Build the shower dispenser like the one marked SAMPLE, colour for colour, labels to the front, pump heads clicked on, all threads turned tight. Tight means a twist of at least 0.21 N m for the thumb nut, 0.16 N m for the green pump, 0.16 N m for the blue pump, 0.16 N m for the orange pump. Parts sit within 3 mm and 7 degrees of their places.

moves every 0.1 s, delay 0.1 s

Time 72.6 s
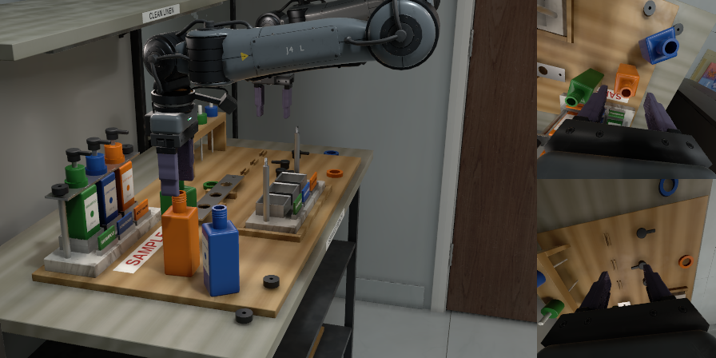C520 R503614671500600500596500471057e574538620 L462605522500600500479500402065e547537495

hold
L500507500
L500515500
L500520500
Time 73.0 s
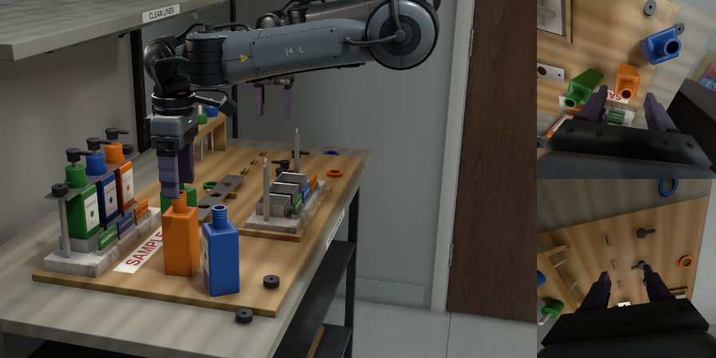C520 R503613671500600500596500471057e574538621 L462607523500600500479500402065e547537495

L500523500
L500523500
L500521500
L500517500
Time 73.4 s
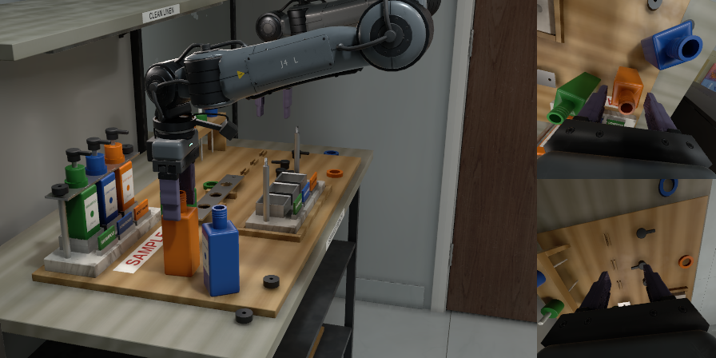C520 R503613671500600500596500471057e574538621 L462617523500600500479500402065e544537493

L500512500
L500506500
L500502500
hold
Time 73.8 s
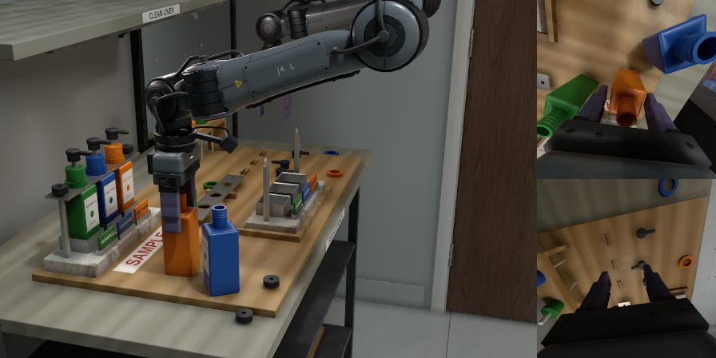C520 R503613671500600500596500471057e574538620 L462621523500600500479500402065e542537492

hold
L500500500500500500480
hold
hold
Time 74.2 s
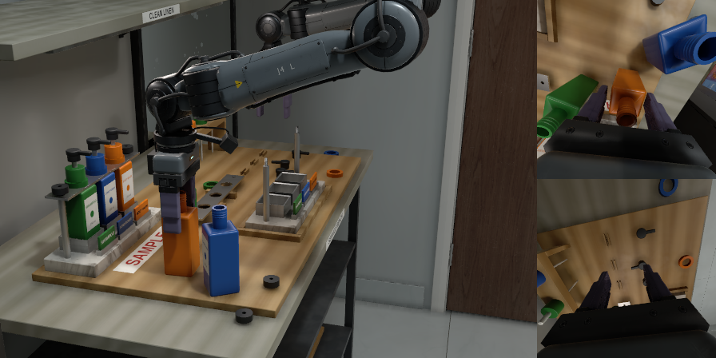C520 R503613671500600500596500471057e574538620 L462621523500600500479500402065e542537492

hold
hold
hold
L501497501
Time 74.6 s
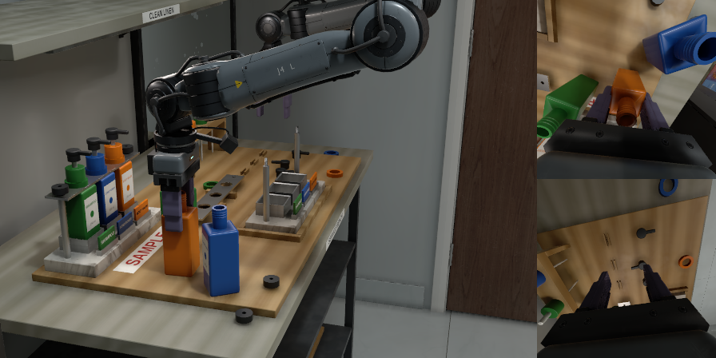C520 R503613671500600500596500471057e574538621 L462621523500600500479500402050e542537492

L504486502500502500493
L511475505500505500504
L530475513500513500500
L547481522500520500500
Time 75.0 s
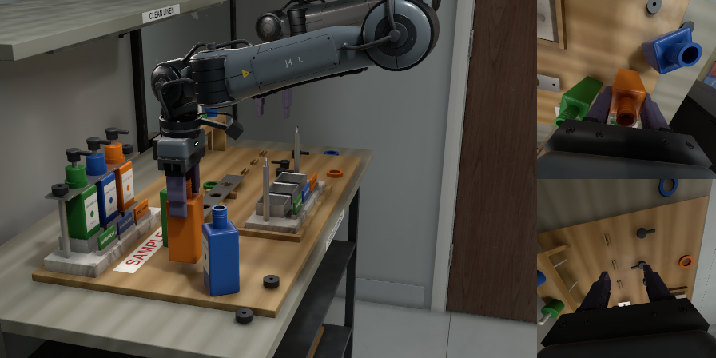C520 R503613671500600500596500471057e574538620 L466614524500600500473500404050e546537492

L556485525500524500500
L557485526500525500500
L557485527500525500500
L556486529500525499500
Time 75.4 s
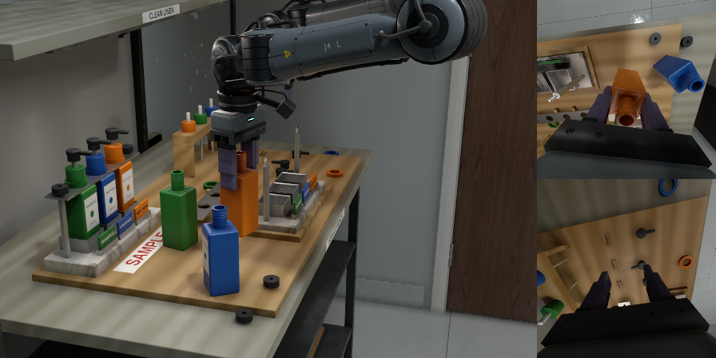C520 R503613671500600500596500471057e574538620 L490607535499600500441499420050e556532480

L551487535500527499500
L545489543501529499500
L532492552500529499500
L521495560500529499500
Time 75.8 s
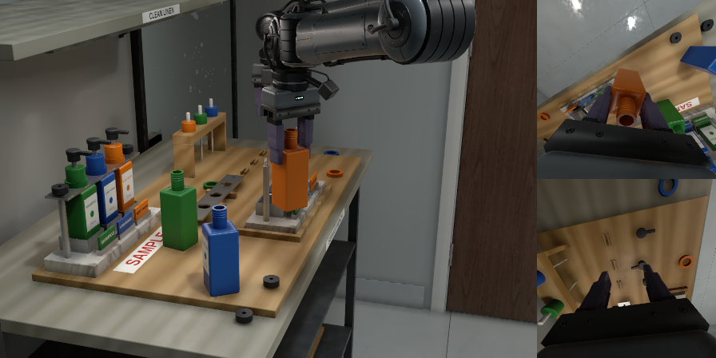C520 R503613671500600500596500471057e574538621 L512601551500600500413500451050e549531470

L507497565500528500500
L499499565501527500500
L494500564501526500500
L494501564500525500500
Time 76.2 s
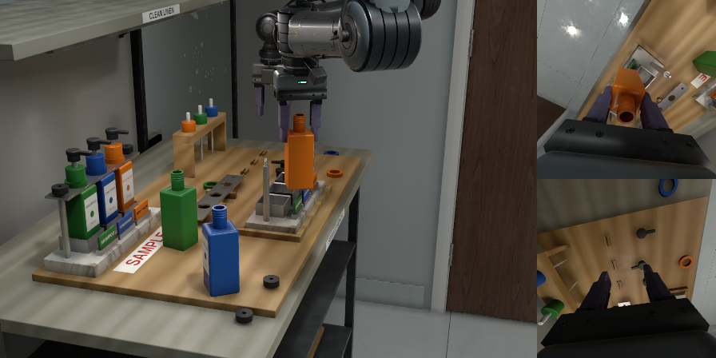C520 R503613671500600500596500471057e574538621 L515600579500600500400500491050e538537490

L494502564500524500500
L494505559501523500500
L496513538501515500500
L498519516500507500500
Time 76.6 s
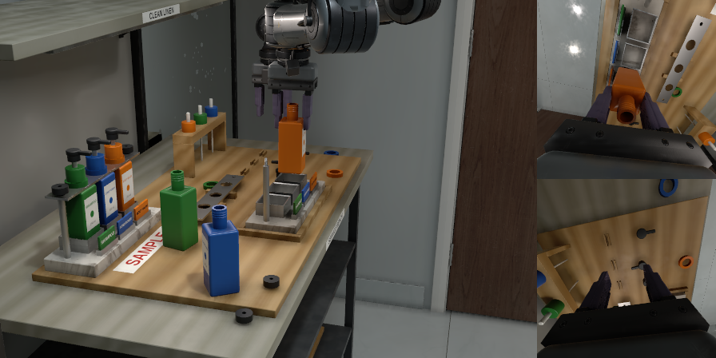C520 R503613671500600500596500471057e574538621 L512602606500600500403500526050e528536517

L500514503
hold
hold
hold
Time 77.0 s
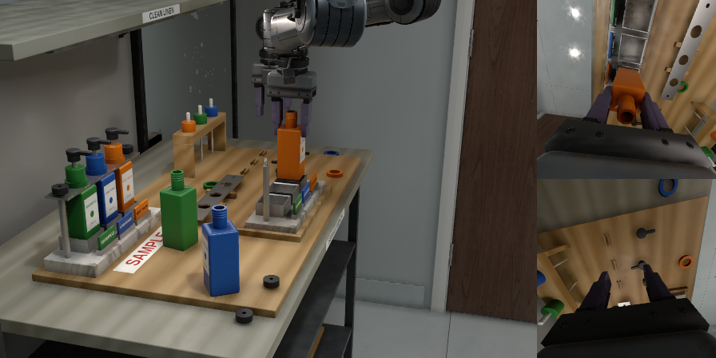C520 R503613671500600500596500471057e574538620 L512607608500600500404500529050e524534522

hold
hold
L500501500
L500502500501500500500
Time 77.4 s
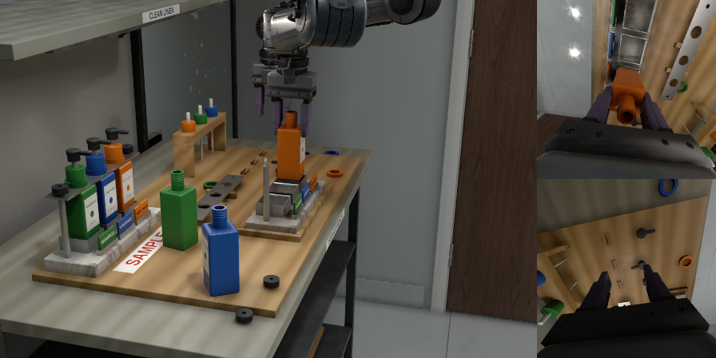C520 R503613671500600500596500471057e574538621 L512607608500600500404500529050e524534522

L500503500
L500504500
L500504500
L500504501
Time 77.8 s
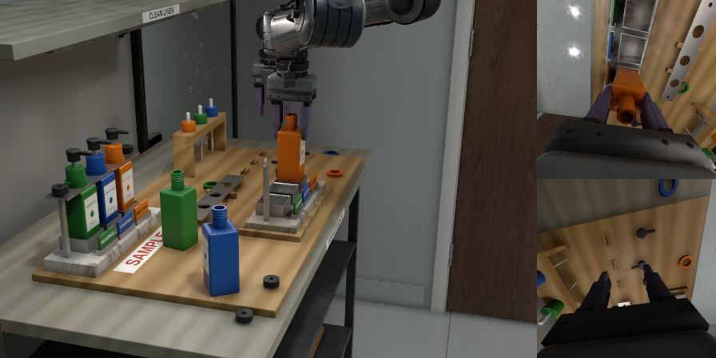C520 R503613671500600500596500471057e574538620 L512609608500600501404500529050e523534522

L500505500
L500505500
L500505500
L500504500
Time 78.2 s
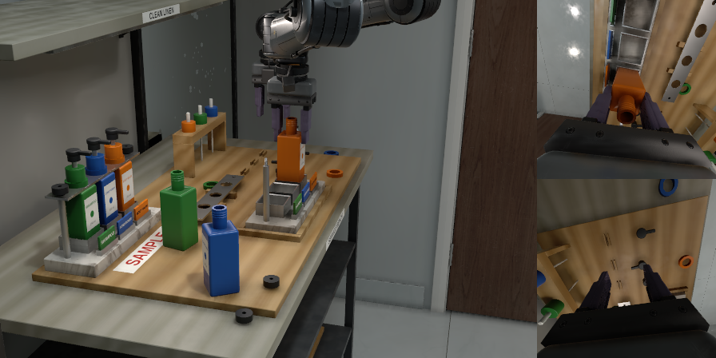C520 R503613671500600500596500471057e574538621 L512611608500600501404500529050e523534522

L500504500
L500505500
L500505500
L500504500
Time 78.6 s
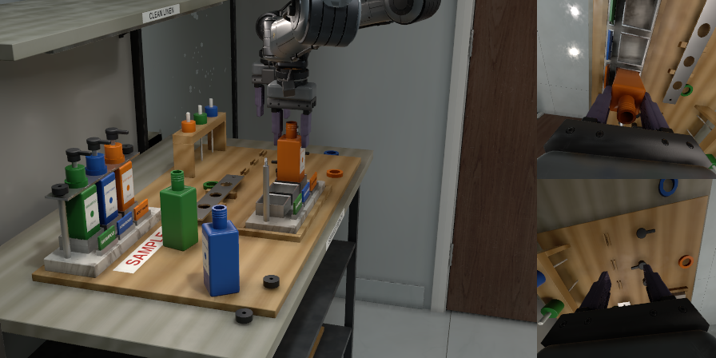C520 R503613671500600500596500471057e574538620 L512613608500600501404500529050e522534522

L500504500
hold
hold
L500500500500500500500
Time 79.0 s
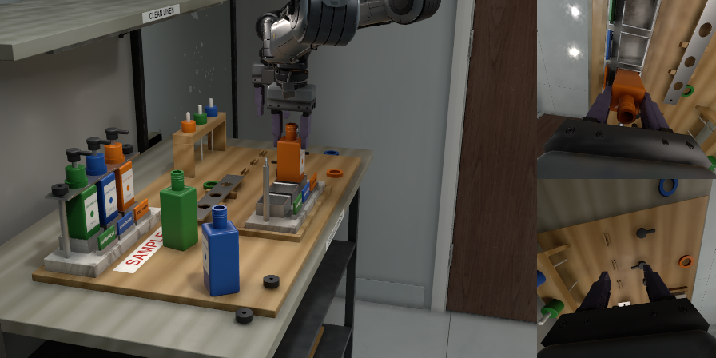C520 R503613671500600500596500471057e574538621 L512614608500600500404500529050e522533523

hold
hold
hold
L500500500500500500515
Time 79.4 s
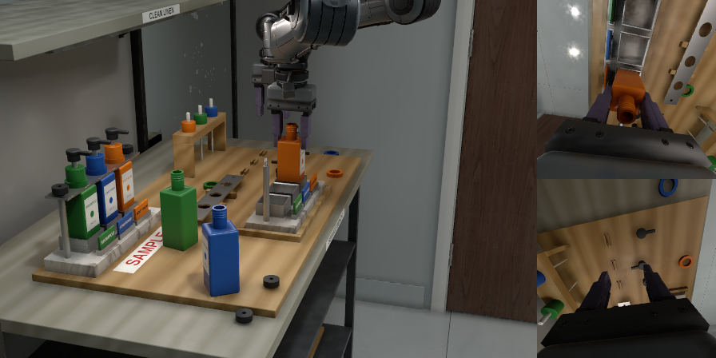C520 R503613671500600500596500471057e574538621 L512614608500600500404500529050e522534523

hold
hold
hold
L500499500
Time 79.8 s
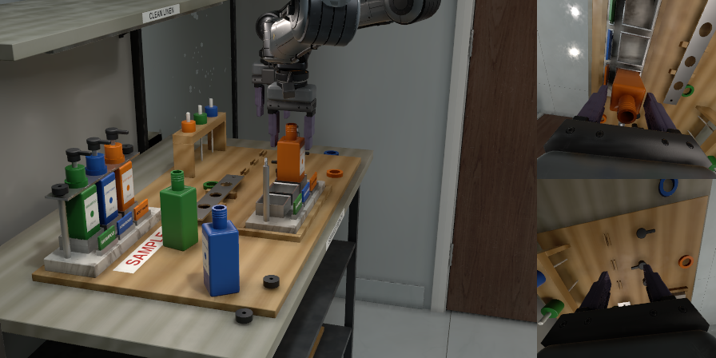C520 R503613671500600500596500471057e574538621 L512614608500600500404500529065e522534523

L500490500
L499478498
L495474483500497500500
L490478465500494500500
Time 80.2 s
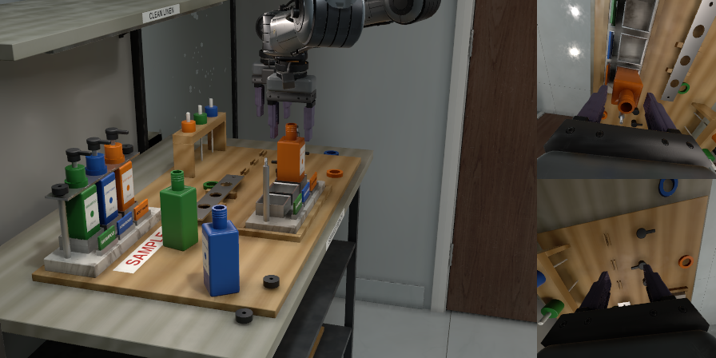C520 R503613671500600500596500471057e574538620 L512607607500600501404500528065e523534522

L485487450500492500500
L483495444500491500500
L482500442499490500500
L482501441499490500500
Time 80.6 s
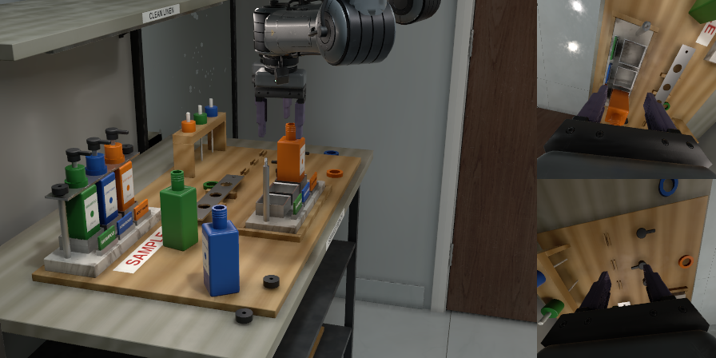C520 R503613671500600500596500471057e574538620 L505602585500600501401500516065e531538504

L482500441500490500500
L483500442500490500500
L482500442499490500500
L482500443499491500500
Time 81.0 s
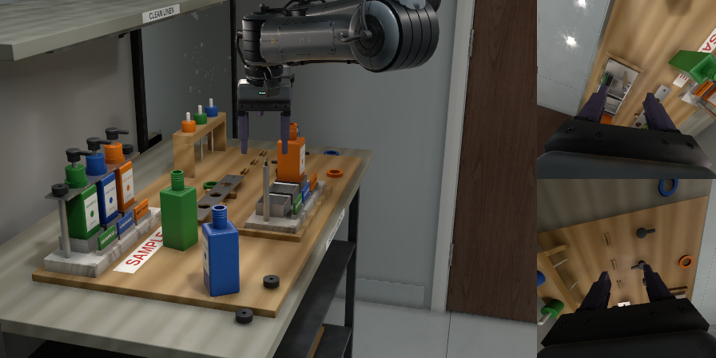C520 R503613671500600500596500471057e574538620 L497602560500600501400500501065e542536487

L482500443499491500500
L482500442500490500500
L482499442500490500500
L482499443499490500500
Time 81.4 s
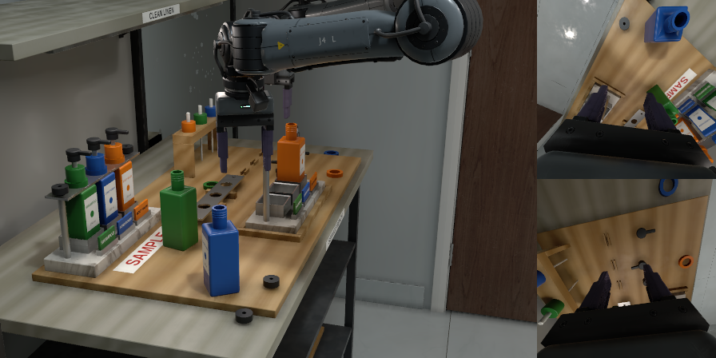C520 R503613671500600500596500471057e574538620 L489602534501600501401501486065e556533483

L482500445499490501500
L482500447499491501500
L488504459499493500500
L493509476500496500500
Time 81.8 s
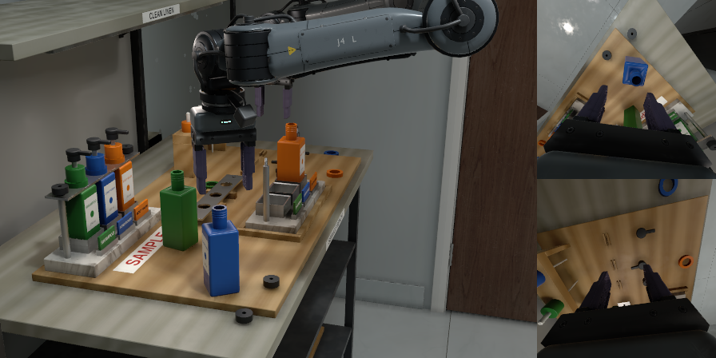C520 R503614671500600500596500471057e574538620 L482602510500600500404500472065e564532491

L495508489500498500500
hold
hold
hold
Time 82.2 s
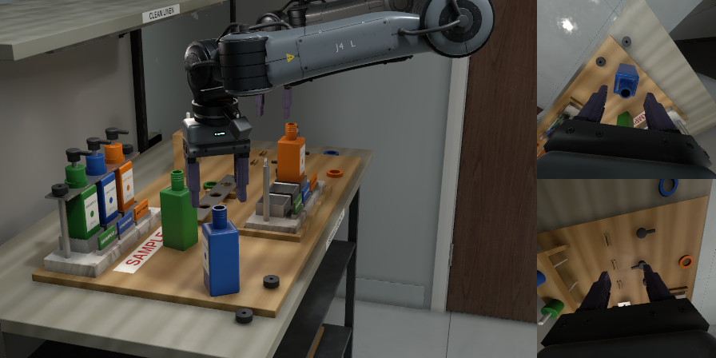C520 R503613671500600500596500471057e574538620 L480605506500600501405500470065e563533492

L501508501
L500515501
L500520500
L500523501500499500500
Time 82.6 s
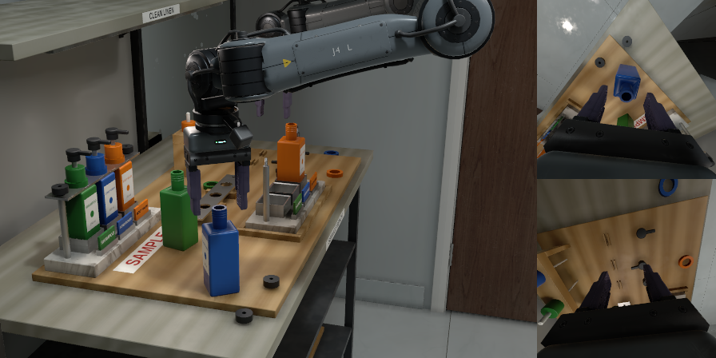C520 R503613671500600500596500471057e574538621 L480609506500600500405500470065e561532487

L500523501
L500521500
L500517500
L501512500
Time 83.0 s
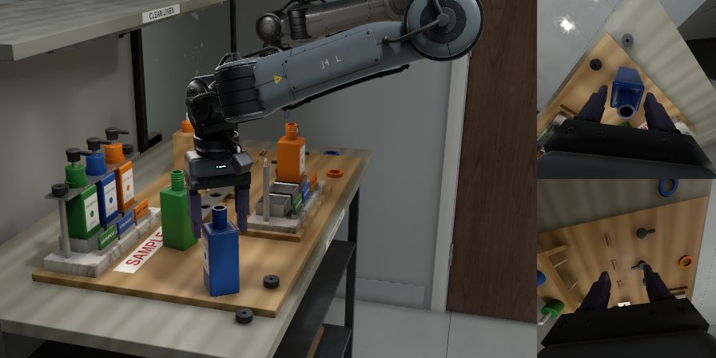C520 R503613671500600500596500471057e574538621 L480619506500600500405500469065e557532478

L500506500
L500502500
hold
hold
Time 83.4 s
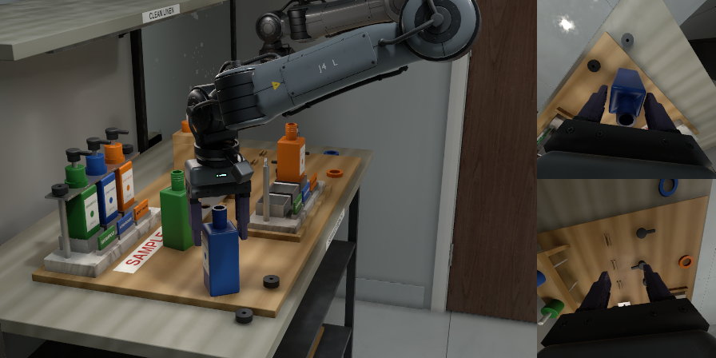C520 R503613671500600500596500471057e574538620 L480621506500600500405500469065e555532476

L500500500500500500480
hold
hold
hold
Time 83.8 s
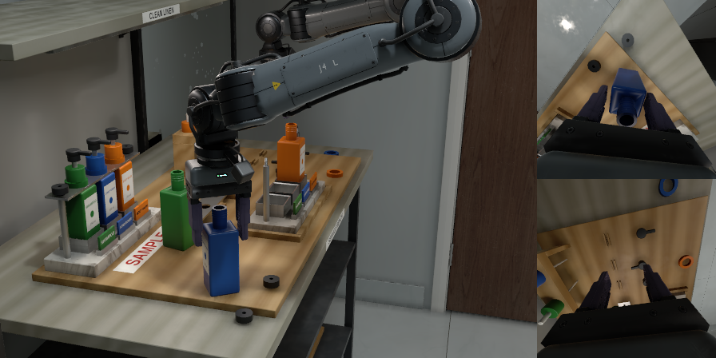C520 R503613671500600500596500471057e574538621 L481621506500600500405500469065e555532476

hold
hold
L500497501500499500500
L499487505500496500493
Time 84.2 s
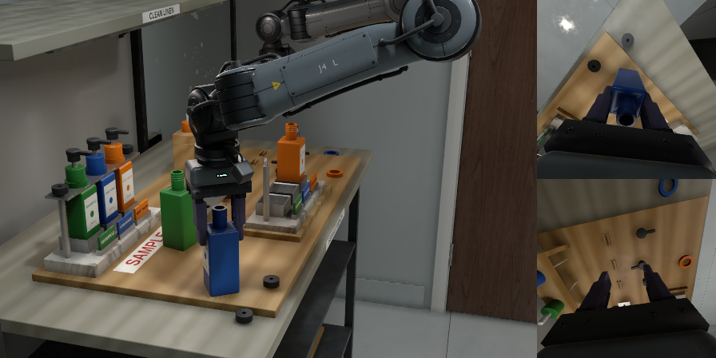C520 R503613671500600500596500471057e574538621 L480621506500600500405500469050e555532476

L498477512500492500504
L495479528500479500500
L492486545500467500500
L491490554500461500500
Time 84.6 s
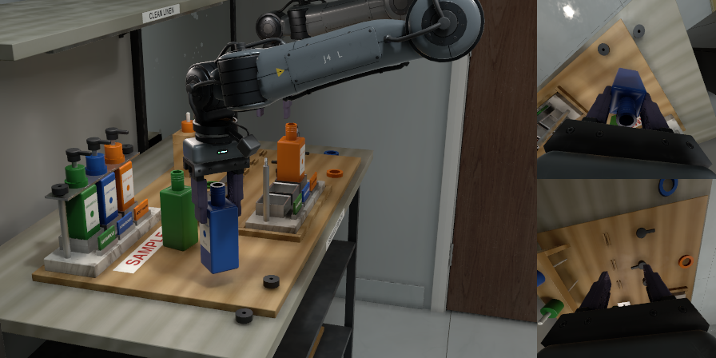C520 R503614671500600500596500471057e574538621 L479613515500600500415500447050e558533483

L491492554499460500500
L493493553500460500500
L495493552500461501500
L501492551500461500500
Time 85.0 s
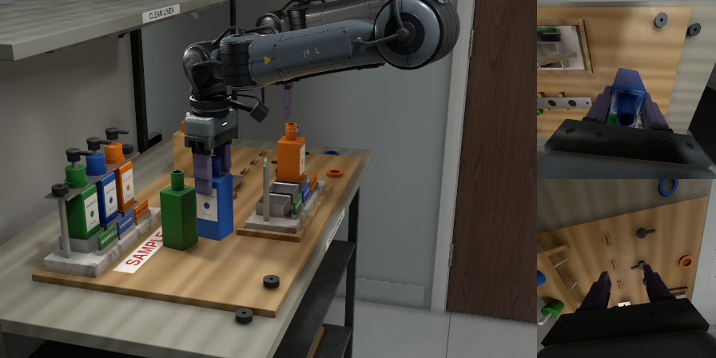C520 R503613671500600500596500471057e574538621 L476610539500600500460500408050e550536489

L507492549501460500500
L515492547501460500500
L521493545500460500500
L526493542500460500500
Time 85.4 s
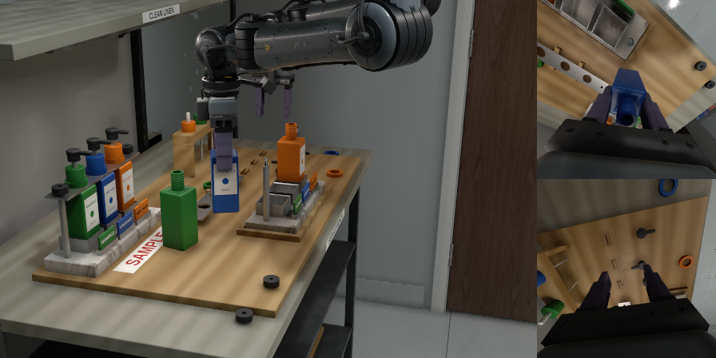C520 R503613671500600500596500471057e574538621 L480606560500600500520500402050e542537495

L531492541500460500500
L536492540500460500500
L537493540500460500500
L537495538500461499500
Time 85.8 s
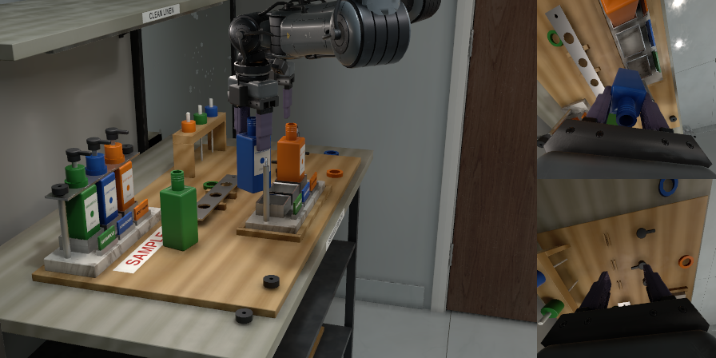C520 R503613671500600500596500471057e574538621 L495603578500600500572500431050e536538502

L535498536500463499500
L523508524500475500500
L511517511500488500500
L503514502
